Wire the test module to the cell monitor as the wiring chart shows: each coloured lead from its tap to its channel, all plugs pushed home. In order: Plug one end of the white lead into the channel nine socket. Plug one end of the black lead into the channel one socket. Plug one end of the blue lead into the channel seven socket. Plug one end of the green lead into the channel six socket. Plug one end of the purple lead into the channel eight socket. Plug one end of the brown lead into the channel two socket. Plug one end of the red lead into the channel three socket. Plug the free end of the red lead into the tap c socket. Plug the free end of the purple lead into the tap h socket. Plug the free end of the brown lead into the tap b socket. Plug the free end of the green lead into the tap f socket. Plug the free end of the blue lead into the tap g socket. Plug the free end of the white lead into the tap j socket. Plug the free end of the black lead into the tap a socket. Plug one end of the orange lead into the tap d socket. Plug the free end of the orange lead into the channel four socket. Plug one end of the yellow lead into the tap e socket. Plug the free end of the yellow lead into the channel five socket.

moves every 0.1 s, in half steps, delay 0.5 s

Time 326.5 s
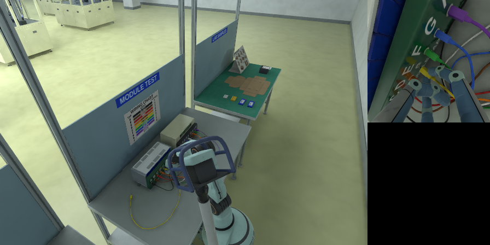C537 R467821527462590522578544455018t500529601i511500643m489500643e526706461

R484498509
R481500511
R481500512
hold
hold
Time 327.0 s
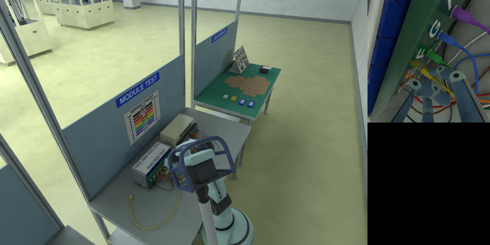C537 R465821528463590521578543455018t500529601i512503644m489503644e524706463

R500504500
R507506495
hold
R502502499
hold
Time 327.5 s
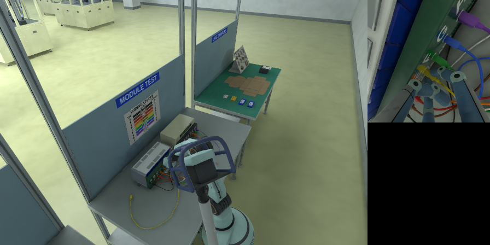C537 R463821529463591521578543455019t500529601i512505644m489505644e523707464

hold
Rt500500501i500502498m500502498
Ri508505499m492505499
Rt500499499
Ri508505498m492505498
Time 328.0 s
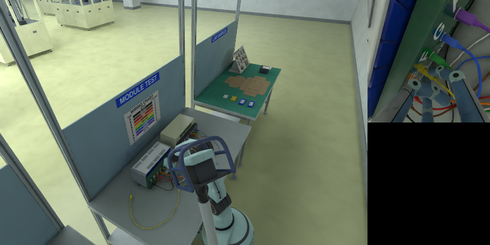C537 R464821529463590521578543455018t500529601i512501643m489501643e524707463

Ri510506500m492505500
Ri511506501m492504502
Ri508504504m493503505
Rt500501501i501498504m499499504
Ri494493502m504495502
Rt500501501i494492501m506493501
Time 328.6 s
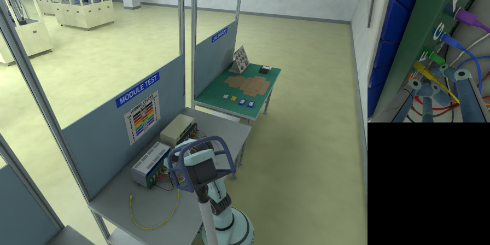C537 R464821529463590521578543455027t500528601i518505642m483506641e524707463

Rt500500501i493491500m508492499
Ri493492498m506493497
R499498498i496495496m502497495
R503480488i501502497m497503498
R504460474501502502500i505507499m495505501
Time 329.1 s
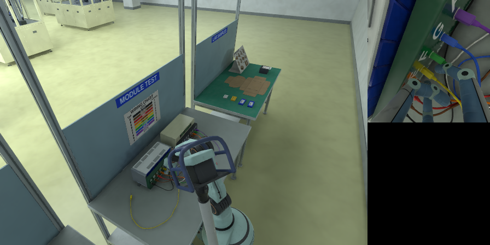C537 R464821528463590521578543455033t500528602i522508645m480508645e524707463

R499460448505508511500i506510501m496505503
R491470425507516521500i502507503m499504503
R479480411509522525500i498503504m501504503
R473486409509522525500i496500503
R477494433505514517500i497500502
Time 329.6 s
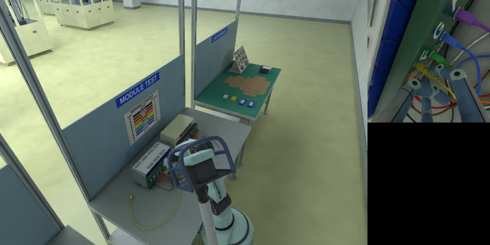C537 R464820528463590521578543455021t500528603i514499642m487501641e525706462

R481496462502506510500m501501501
R477494477501504508500
R481496478500504504500
R485498476501504502500i499500500
R483498477501504502500
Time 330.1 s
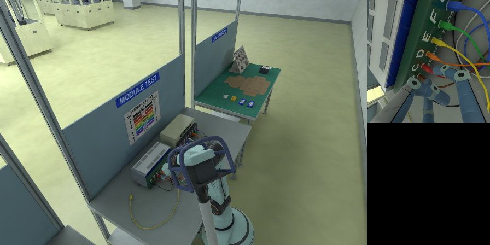C537 R460812508452581533562559448028t500528603i517508646m484508645e537701447

R483498477502504504500
R481498476502506504500
R456498458502512505500
R428500440502520505500
R412508434503526501500
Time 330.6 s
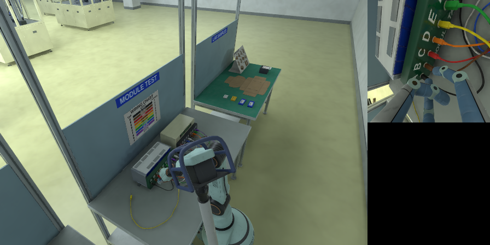C537 R456811500448577538555564446026t500528603i515509646m484509646e540701447

R408512440503532497500
R414516453502536495500
R420520463502536495500
R426522471499536494500
R431520478497538493500
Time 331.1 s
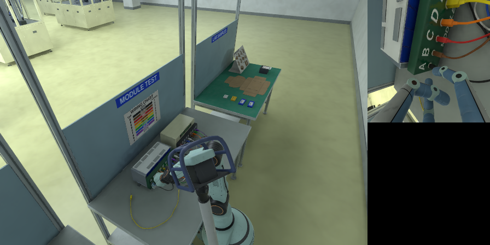C537 R445811490450574544546567441026t500528603i515509646m485509646e535702450

R437522482495538493500
R442524486494536496500
R443528485494528496500
R448532486497520497500
R463536490
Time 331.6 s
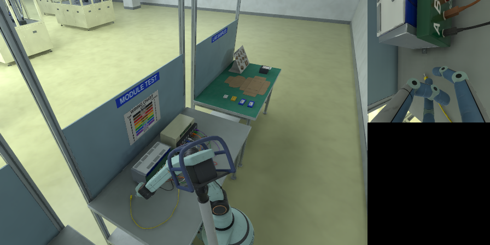C537 R424816478471576559529565430026t500528603i515509646m485509646e506711449

R481536497500502500500
R494524501
hold
hold
hold
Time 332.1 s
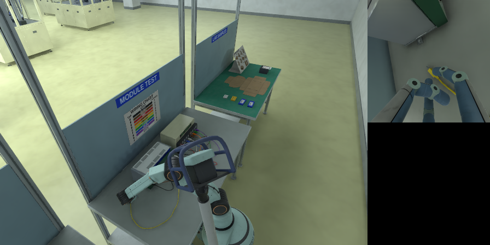C537 R408823474493580560510560421026t500528603i515509646m485509646e485727445

R501506502498504501500
R499512507498506501500
R499516512500504500500
R499516512
R500514509
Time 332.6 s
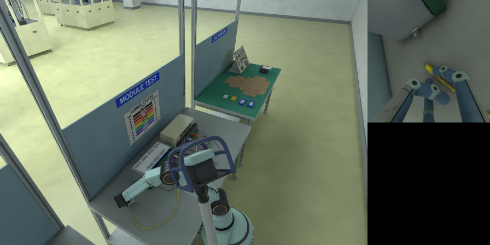C537 R406828473494580560509560421026t500528603i515509646m485509646e481731445

R502510504
R500506500
hold
Ri500501501m501501501
Rm501502501
